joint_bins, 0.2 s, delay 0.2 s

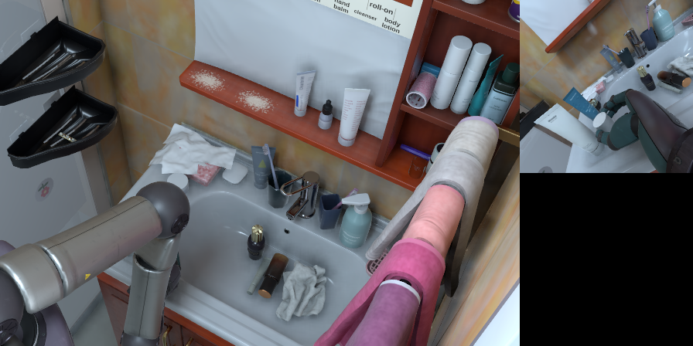R joints -13 108 -4 91 -34 -96 74, 406 220 170, 7 96 -26, 100 -7 0, 29, tips 16 25 124, 24 69 125, 6 69 125, -10 43 56, -22 41 51. Torso joints 938. Camera 113 -543 1542, 37 47 -80, 82 -57 4

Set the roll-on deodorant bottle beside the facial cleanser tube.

128 128 128 128 128 128 128 97 128 123 128 128 132 128 128 132 128 128 128 128 128 128 128 128
